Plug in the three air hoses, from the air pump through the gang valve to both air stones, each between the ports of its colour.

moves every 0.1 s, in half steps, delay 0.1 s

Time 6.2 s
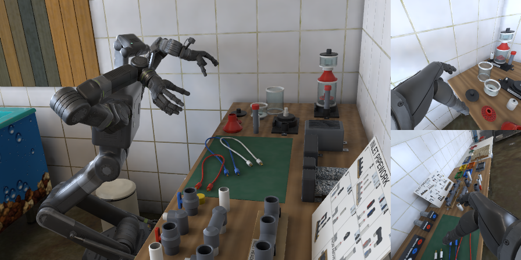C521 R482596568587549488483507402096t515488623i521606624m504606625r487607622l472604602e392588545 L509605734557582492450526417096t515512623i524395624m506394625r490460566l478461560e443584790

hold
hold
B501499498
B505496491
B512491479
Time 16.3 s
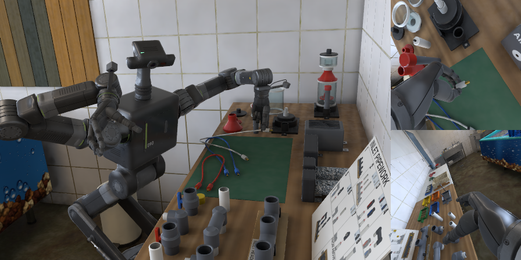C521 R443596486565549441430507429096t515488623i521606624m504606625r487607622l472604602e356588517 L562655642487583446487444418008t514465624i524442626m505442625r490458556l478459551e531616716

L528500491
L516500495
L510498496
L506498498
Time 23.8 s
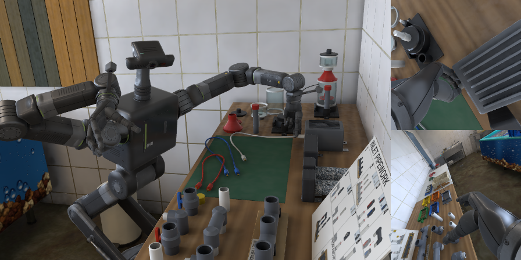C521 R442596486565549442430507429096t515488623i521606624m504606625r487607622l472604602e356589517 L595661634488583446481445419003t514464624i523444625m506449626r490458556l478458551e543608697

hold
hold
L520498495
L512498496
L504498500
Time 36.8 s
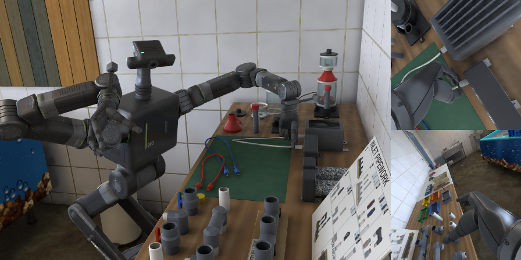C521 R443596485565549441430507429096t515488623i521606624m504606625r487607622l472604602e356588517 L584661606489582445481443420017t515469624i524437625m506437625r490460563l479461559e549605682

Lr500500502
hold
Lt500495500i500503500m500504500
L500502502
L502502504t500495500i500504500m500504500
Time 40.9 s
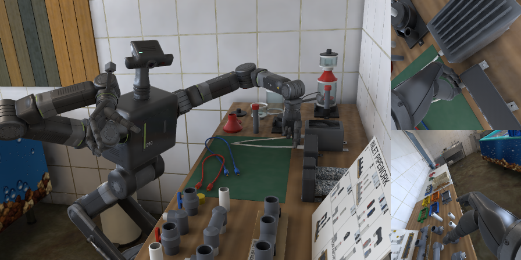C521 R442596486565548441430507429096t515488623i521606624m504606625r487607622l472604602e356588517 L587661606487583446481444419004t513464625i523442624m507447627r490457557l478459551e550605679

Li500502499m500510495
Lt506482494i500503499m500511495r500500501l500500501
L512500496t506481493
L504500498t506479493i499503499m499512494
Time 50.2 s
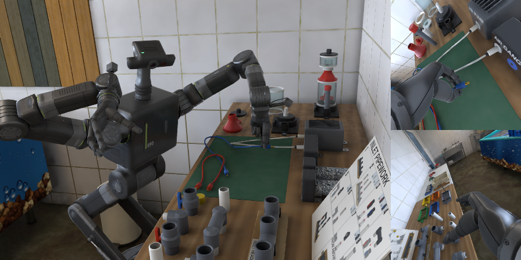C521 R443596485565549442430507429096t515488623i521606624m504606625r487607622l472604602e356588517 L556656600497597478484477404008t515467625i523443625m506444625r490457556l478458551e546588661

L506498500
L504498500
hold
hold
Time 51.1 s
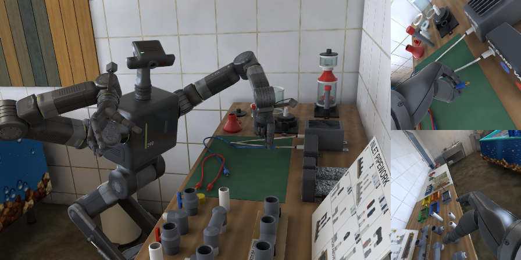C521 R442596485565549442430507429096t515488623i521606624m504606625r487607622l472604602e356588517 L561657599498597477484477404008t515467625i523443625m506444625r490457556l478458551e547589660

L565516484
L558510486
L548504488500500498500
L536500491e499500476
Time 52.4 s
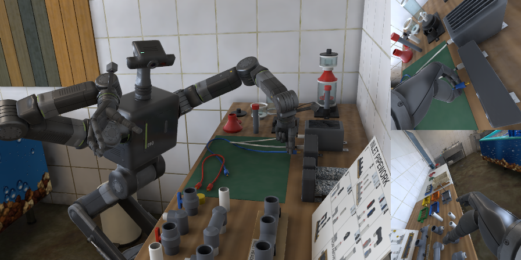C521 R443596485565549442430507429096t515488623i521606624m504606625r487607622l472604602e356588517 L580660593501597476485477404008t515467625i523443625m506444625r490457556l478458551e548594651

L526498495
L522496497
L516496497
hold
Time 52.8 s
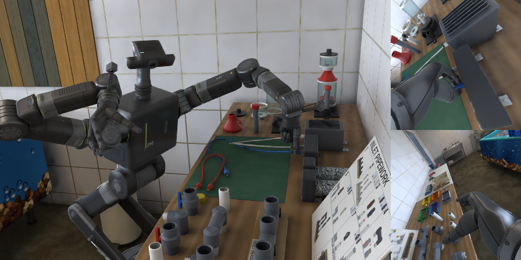C521 R442596485565549442430507429096t515488623i521606624m504606625r487607622l472604602e356588517 L584660592500597477485477404008t514466624i523443626m505443625r490457556l478458551e549595649

L508498498
hold
hold
L506496496
L504494494
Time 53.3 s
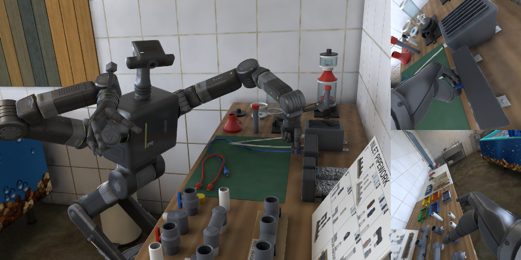C521 R442596485565549442430507429096t515488623i521606624m504606625r487607622l472604602e356588517 L584660592500597477485477404008t513466624i523443626m505443625r490457556l478458551e549595648

L508494494
L510496494
L512496494
hold
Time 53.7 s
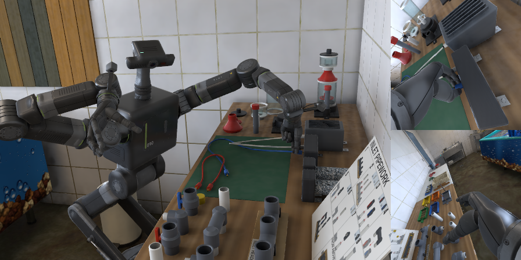C521 R442596485565549442430507429096t515488623i521606624m504606625r487607622l472604602e356588517 L584660592500597477485477404008t514466624i523442626m505443625r490457556l478458551e549595648

hold
hold
L508496494
L508494494
L510494492
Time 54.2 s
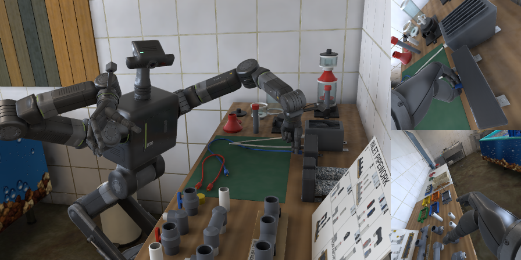C521 R442596486565549441430507429096t515488623i521606624m504606625r487607622l472604602e356588517 L584660591500597477485477404008t514465624i523442626m505443625r490457556l478458551e549596647

L514494492
hold
hold
hold
L506496494t504475490
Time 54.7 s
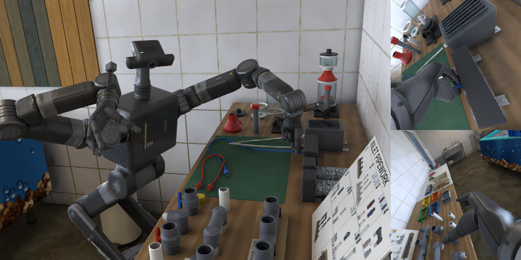C521 R442596486565549441430507429096t515488623i521606624m504606625r487607622l472604602e356588517 L584660591499597477485477404008t514465624i523441626m505442625r490457556l478458551e549596647

L500496496t503482493i498510496m501508496r500501502l500501501
L498498498t502495498i500501498m501500499r500502507l501502506
L496502502498504498500t501505500i500495499m501494500r500502506l501502505
L490504506500506500500t500506500i500495499m501493500l501501507
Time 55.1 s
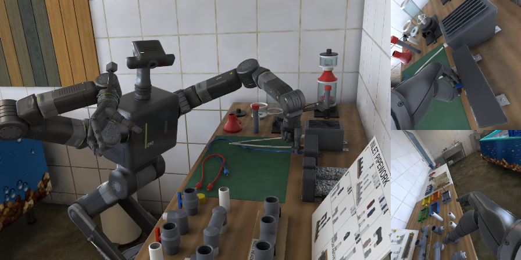C521 R443596485565549441430507429096t515488623i521606624m504606625r487607622l472604602e356588517 L584660591500597477485477404009t515465624i523440626m506442625r490459558l478459552e549595648

L484504507500510500500t500507501i500496500m501494501r500500502
L480504509500510500500t500504500r500500502
L482500509500510500500t500501500m500499500
L488498508i500501500m500501500r500500502
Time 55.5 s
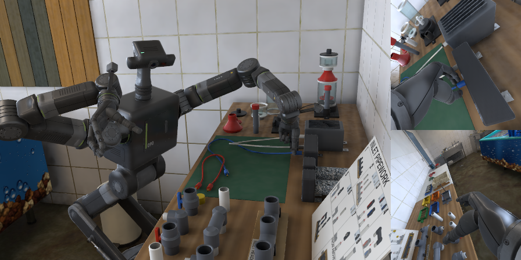C521 R443596485565549442430507429096t515488623i521606624m504606625r487607622l472604602e356588517 L582661592499597477480477405021t515471624i524435625m507435626r490460563l479461559e549595650

Li500501500r500500502
hold
hold
hold
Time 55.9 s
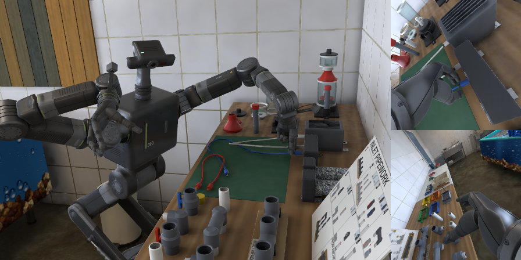C521 R443596485565549442430507429096t515488623i521606624m504606625r487607622l472604602e356588517 L580661593499597477477477405020t515471624i524436625m507435626r490460565l479461559e549594651

L502500502t500496500i500505500m500506500
L504502504
Lt500496500i500505500m500506500
Lt500496500i500505500m500506500
L500498502t500496500i500501500m500506500
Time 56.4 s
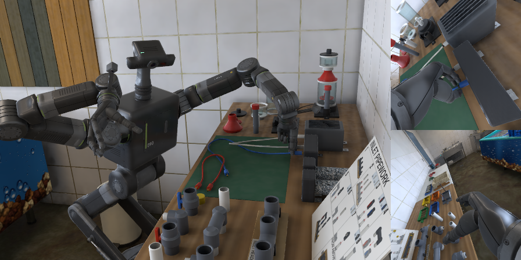C521 R443596485565549442430507429096t515488623i521606624m504606625r487607622l472604602e356588517 L581662593499597477477477405012t515468624i524440625m507441626r490460566l479461559e549595651

Lt500496500m500506499
L502498500t500499500i500503499m499502499
Lt501488496i499509497m499506496r500500499l500500499
Lt503478491i497514496m499512494r500500497l500500497
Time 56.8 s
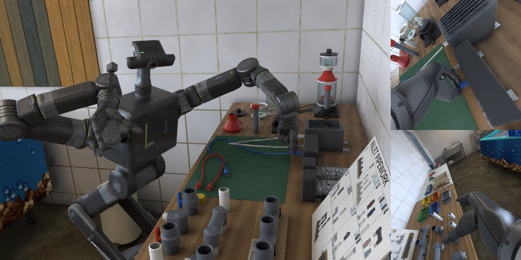C521 R443596485565549442430507429096t515488623i521606624m504606625r487607622l472604602e356588517 L581662593499597477477477405007t515465625i524441626m507445626r490460566l479461559e549595651

Lt504471487i496517494m499515492l501500497
Lr500500497
Lt503471487i497517493r500500497l501499498
Lt503471487l501500498
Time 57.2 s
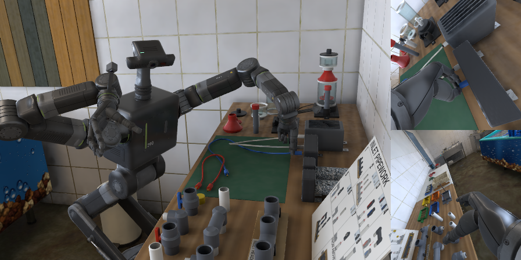C521 R443596485565549442430507429096t515488623i521606624m504606625r487607622l472604602e356588517 L581662593499597477477477405003t516464624i523443626m509447625r490460563l479460557e549595651

Lm496514492r500500497l500500498
Li497518493r500499497l500500498
L504498500
L506496498r500499498l500499498
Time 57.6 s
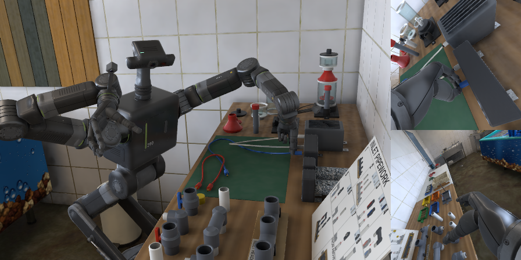C521 R442596485565549442430507429096t515488623i521606624m504606625r487607622l472604602e356588517 L581662593499597477477478405003t516464624i524443626m509448625r490460559l479460554e549595651

L510496498
L516496497t503470487m496515492r500499498l500499498
L522496495
L524496493
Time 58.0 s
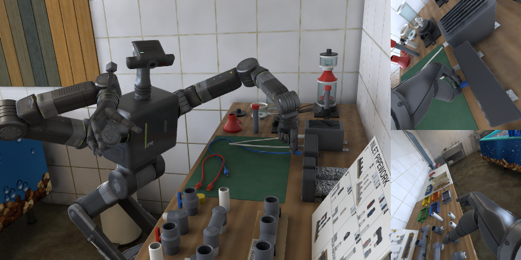C521 R442596485565549442430507429096t515488623i521606624m504606625r487607622l472604602e356588517 L581661593498597478477478405003t515464624i526443626m508448625r490459557l478459552e549595651

L526498493
L530498493r500499499
L530498493
L530498495
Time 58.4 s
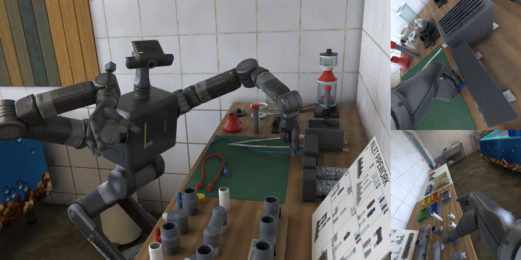C521 R442596486565548441430508429096t515488623i521606624m504606625r487607622l472604602e356588517 L583661592497597478477478405003t514464624i526443626m506449625r490458556l478459551e549596649

hold
L524500495
hold
hold
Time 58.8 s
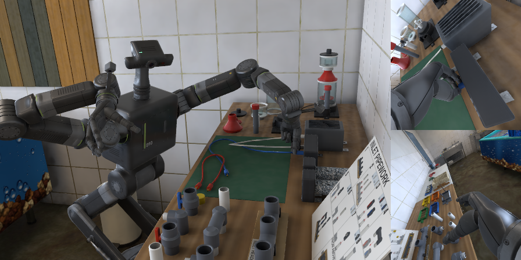C521 R442596486565548441430507429096t515488623i521606624m504606625r487607622l472604602e356588517 L583661592497598478477478405003t513464624i525443626m506449625r490457556l478459551e549596648

L514500498
L504502500
L496502502
L490502504
Lt504478491i496511495m500507495r500501502l500500501
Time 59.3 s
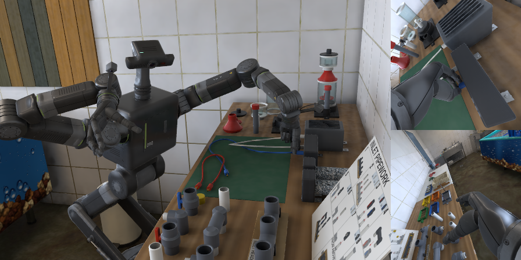C521 R442596485565549441430507429096t515488623i521606624m504606625r487607622l472604602e356588517 L583661592498597477477478405003t514464624i526443626m506449625r490457556l478459551e549595650

Lt502496497i497499498m500494498r500501504l500501503
L498500500t501508500i499491499m500485500r500502508l501502507
L498498502t500511500i500490499m500485500r500501505l501501504
L496484508t500512501i499490500
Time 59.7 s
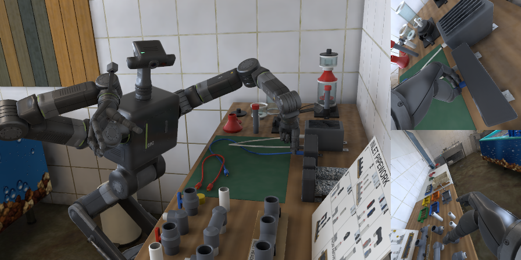C521 R443596485565549442430507429096t515488623i521606624m504606625r487607622l472604602e356588517 L582661592499597477477477405008t515465623i524440625m506443624r490459560l478460554e549595651

L488470514t500506500i499496500m500496500r500500502l500500502e491478516
L477458517t500501500r500501503
L463456517500502500500r500500502
L442456514500508498500r500500502l500500501
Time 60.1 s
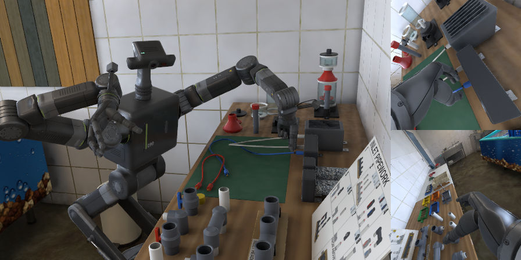C521 R443596485565549442430507429096t515488623i521606624m504606625r487607622l472604602e356589517 L580657594499597477477477405028t515475624i524432625m506432625r490460564l478461558e548592653

L424462512500516496500l500500501
L418474503500526492500
L422486494500532488500
L428494488500536486500
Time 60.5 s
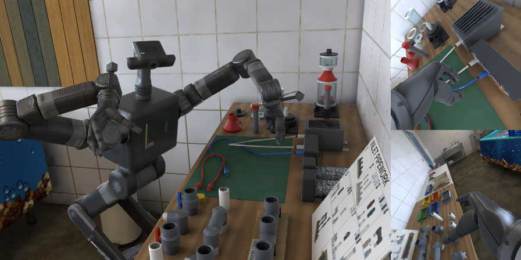C521 R443596485565549442430507429096t515488623i521606624m504606625r487607622l472604602e356589517 L567650596499597477467478408027t515474624i524432625m506432625r490460566l478461559e545587659

L432496486500538488500
L432496486500538488500e486476496
L430496486500538488500
L432498488502538486500
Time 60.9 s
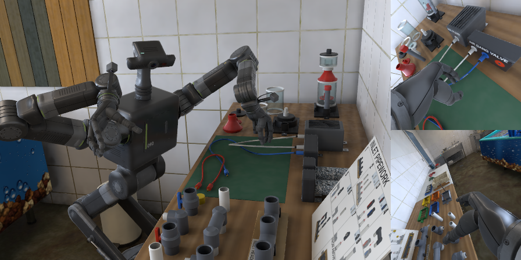C521 R443596485565549442430507429096t515488623i521606624m504606625r487607622l472604602e356588517 L553649593503597477443483420027t515474624i524432625m506432625r490460566l478461559e543582659

L434500488502538488500
L434502488502538488500
L434504488502538488500
L434506488502538488500
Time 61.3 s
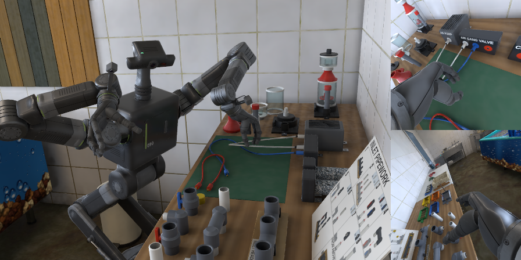C521 R442596485565549442430507429096t515488623i521606624m504606625r487607622l472604602e356588517 L539649590506597478423490437027t515474624i524432625m506432625r490460566l478461559e540578655

L436508486502536488500e479478463
L436512488502536486500
L438514488502536486500
L438516488504538488500
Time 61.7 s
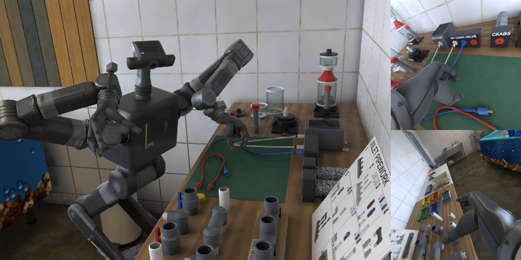C521 R442596485565549442430507429096t515488623i521606624m504606625r487607622l472604602e356588517 L526651587509597477409499459027t515474624i524432625m506432625r490460566l478461559e536574648

L442516488504536490500
L452514492504530490500
L464510495502522492500
L482508497
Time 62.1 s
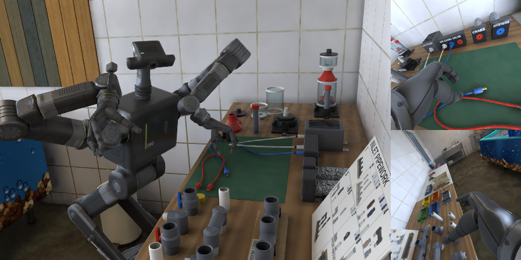C521 R442596485565549442430507429096t515488623i521606624m504606625r487607622l472604602e356588517 L515654585512597478402508482027t515474624i524432625m506432625r490460566l478461559e532573639

L494508498500504500500
L500506500
L502502500
hold
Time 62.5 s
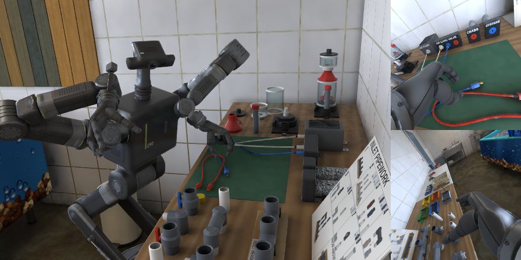C521 R442596485565549442430507429096t515488623i521606624m504606625r487607622l472604602e356588517 L512656584513597478401510487027t515474624i524432625m506432625r490460566l478461559e531573635

L502500502
hold
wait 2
L504504488506500504500t500495500i500504500m500505500
L509510472514500506500t500490500i500510500m500511500
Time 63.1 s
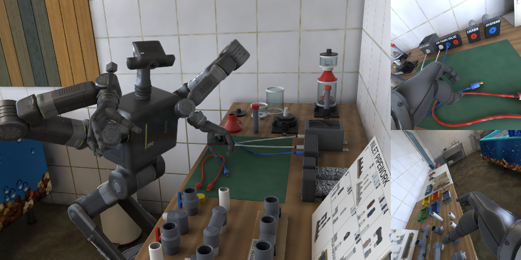C521 R442596485565549442430507429096t515488623i521606624m504606625r487607622l472604602e356588517 L513656584512597478401510487027t515474624i524432625m506432625r490460566l478461559e532573635

L513516456520502511500t500497500i500501500m500501500l501500500
L514520452522502511500t501489497i499505499m500505498r500500498l501500498
L511522460520500511500t500499500i500503500m500503500r499500500l501500500
L507524476512500506500t500498501i500503501m500504501r500500501
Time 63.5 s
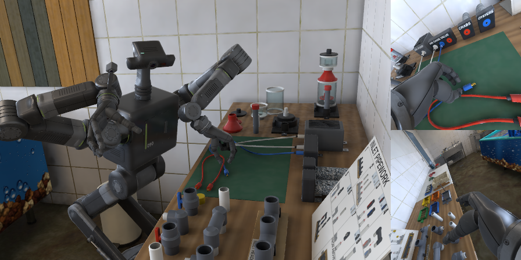C521 R442596485565549442430507429096t515488623i521606624m504606625r487607622l472604602e356588517 L515660576505599491401504489011t515465623i523438625m506439624r490460565l479461558e533577630

L504526490506500502500i501503501m500503501r500500501
L502524500t500501500i500501500m500501500e499508484
L500516508m500499500
L498510514m500499500
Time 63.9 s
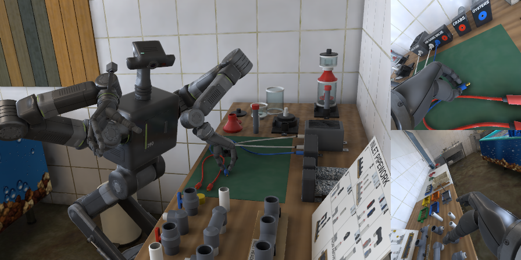C521 R443596485565549442430507429096t515488623i521606624m504606625r487607622l472604602e356588517 L515665574504600496401503489008t515465624i524442626m506442625r490460566l479461559e533580625

L497506516
L499504516t500502501i500498500m500498500
L500502506
L502502492i500498500
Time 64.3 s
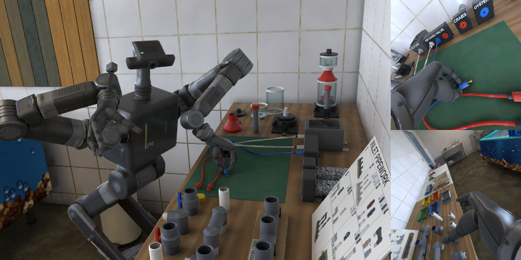C521 R442596485565549442430507429096t515488623i521606624m504606625r487607622l472604602e356588517 L515666576504600495401503489011t515467624i524441625m506440625r490460566l479461559e533580626

L503502484
L502504486t500502500i500497500m500498500
L500504498i500498500
L500502510m500498500
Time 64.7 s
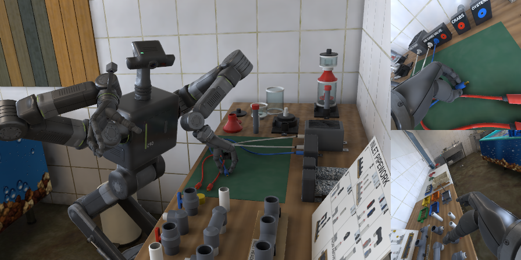C521 R442596485565549442430507429096t515488623i521606624m504606625r487607622l472604602e356588517 L515667573504600495401503489015t515468625i524438625m506439625r490460566l479461559e533581624

L499502518
L499502518t500502500i500498500m500498500
L500502506m500498500
L500502494i500498500
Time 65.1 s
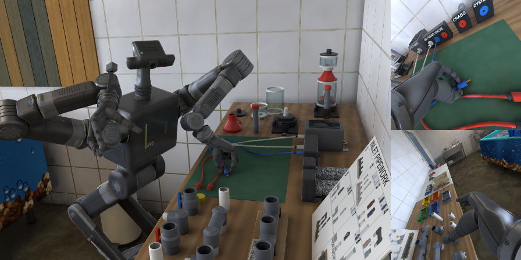C521 R442596485565549442430507429096t515488623i521606624m504606625r487607622l472604602e356588517 L515668576504600495401503489018t515470625i524437625m506437625r490460566l479461559e534581625

L500500490
L500498492t500496500i500503500m500503500
Lt501494500i500505500m500505500
L502500500m500505500
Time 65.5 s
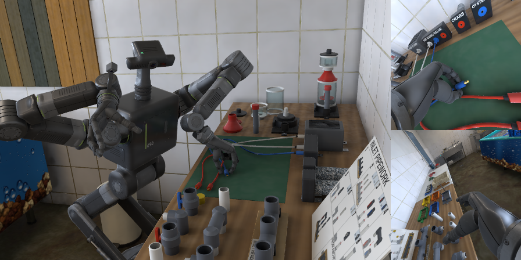C521 R442596485565549442430507429096t515488623i521606624m504606625r487607622l472604602e356588517 L515668574504600495401503489017t515469625i524437625m506437625r490460566l479461559e533582624

Lt500494500i500505500m500506500
Lt500495498i500502499m500503498
L500500502t501485495i499506498m499506497r500500498l500500498
Lt502476490i498510496m499510494r500500497
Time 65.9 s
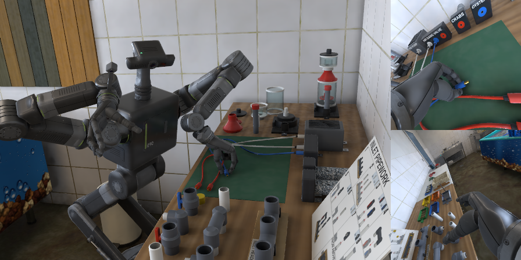C521 R442596485565549442430507429096t515488623i521606624m504606625r487607622l472604602e356588517 L515668574504600495401503489012t515467625i524440625m506440626r490460566l479461559e533582624

L500500502t503474489i498512495m499512494l500500497
Lt503476490i498513495r500500497
Lr500500497l501499498
Lm500512495l501499498
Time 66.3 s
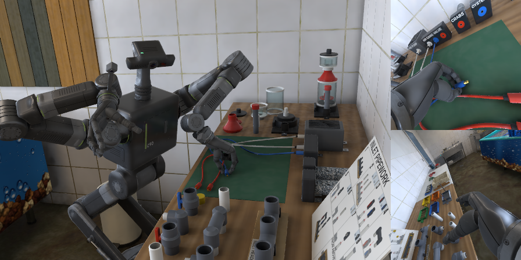C521 R442596485565549442430507429096t515488623i521606624m504606625r487607622l472604602e356588517 L515668574504600495401503489009t515464624i524440625m506440625r490460562l479460556e533582624

Lr500500497l500499498
hold
Lt503476490i497512496r500499497l500500498
hold
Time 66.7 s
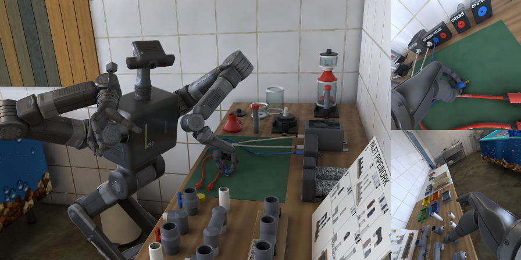C521 R442596485565549442430507429096t515488623i521606624m504606625r487607622l472604602e356588517 L515668574504600495401503489009t515464624i525440625m507440625r490460559l479459554e533582624

Lr500499498l500499498
L500488502
L500468502r499499499
L504456502496492502500
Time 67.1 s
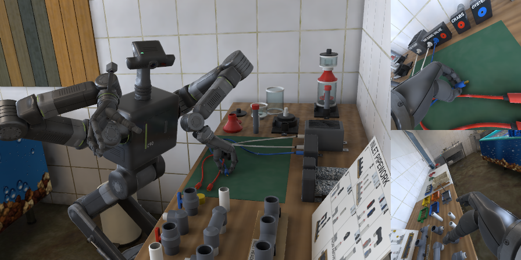C521 R443596485565549442430507429096t515488623i521606624m504606625r487607622l472604602e356588517 L515667574504600495401503489009t515464624i524440625m507440625r491459557l478459552e533582624

L510460502492482502500
L514470502488472504500r500499499l500500499
L516476503486466506500
L518480503486464506500e501492516
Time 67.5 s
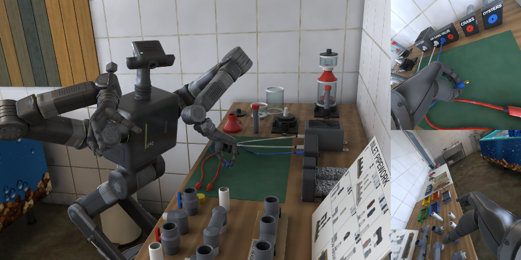C521 R442596485565549442430507429096t515488623i521606624m504606625r487607622l472604602e356588517 L517660574503599490403500475009t515464624i524440625m507440625r490458556l478458551e533579628

L518482503486462508500
L518482503486464508500
L518480501486464510500
L520480503486464510500
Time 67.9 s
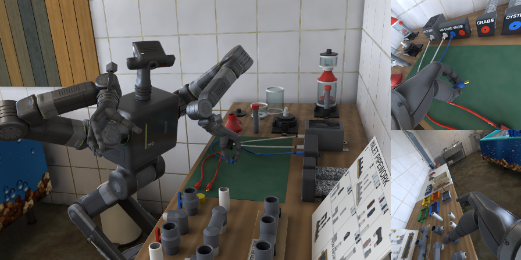C521 R442596485565549442430507429096t515488623i521606624m504606625r487607622l472604602e356588517 L520656573502598481413492452009t515464624i524440625m507440625r490457556l478458551e534578631

L518482503486464510500
L518484503486462512500
L520486501486464512500
L522488501486464514500
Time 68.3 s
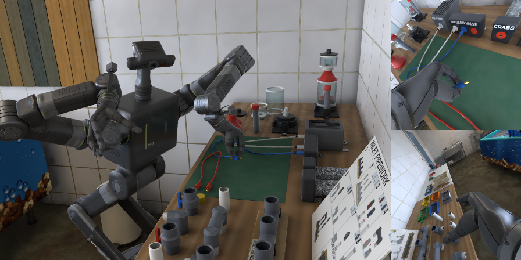C521 R442596485565549442430507429096t515488623i521606624m504606625r487607622l472604602e356588517 L525653573501595470431479431009t515464624i524440625m507440625r490457556l478458551e537579637

L520490503486464514500
L522492503485464516500e511506524
L522494501485466516500
L524496501485466518500
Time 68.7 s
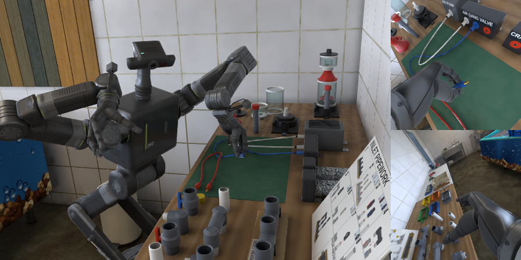C521 R443596485565549442430507429096t515488623i521606624m504606625r487607622l472604602e356588517 L528651573499592462450467420009t515464624i524440625m507440625r490457556l478458551e539581640

L524500501485466518500
L526500503487466518500
L526500503487466520500
L524498501487468520500
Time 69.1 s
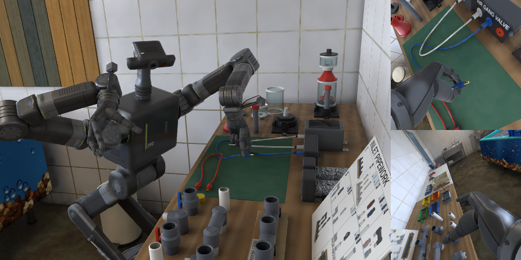C521 R443596485565549442430507429096t515488623i521606624m504606625r487607622l472604602e356588517 L533651572499588453474455415009t514464624i524440625m507440625r490457556l478458551e542584645

L524498501485470520500
L520500501487474518500
L516500503492480514500
L510498502496488510500
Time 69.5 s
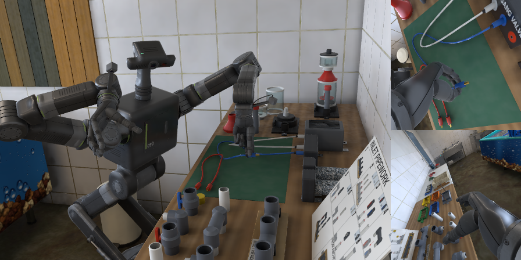C521 R443596485565549442430507429096t515488623i521606624m504606625r487607622l472604602e356589517 L538651571498584445497445416009t514464624i524440625m507440625r490457556l478458551e546588651

L504498502498494504500
hold
hold
hold
